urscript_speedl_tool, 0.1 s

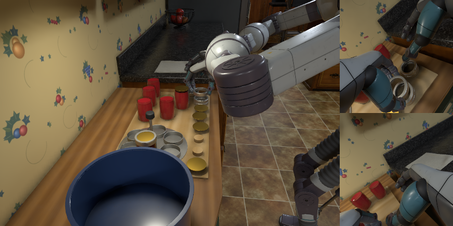R 106 426 1145, -66 58 -48, -59 0 81, 78, tips 21 9 153, 29 107 154, 6 107 154. L 124 471 1025, 0 100 0, 86 0 -51, 59, tips 22 -17 153, 33 -96 154, 9 -97 154. Base. Camera 551, -2 50 87, 100 4 0

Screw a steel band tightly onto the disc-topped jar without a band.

speedl(in_tool([0.018, -0.087, 0.090, 0.00, 0.00, 0.00]), a=5) # right
rq_move(89) # right
set_thumb([0.000, 0.000, 0.000]) # right
set_index([0.000, 0.000, 0.000]) # right
set_middle([0.000, 0.000, 0.000]) # right
speedl(in_tool([-0.049, -0.043, -0.208, 0.00, 0.00, 0.00]), a=5) # left
rq_move(159) # left
set_thumb([0.000, 0.000, 0.000]) # left
set_index([0.000, 0.000, 0.000]) # left
set_middle([0.000, 0.000, 0.000]) # left
set_base([0.000, 0.000, 0.00])
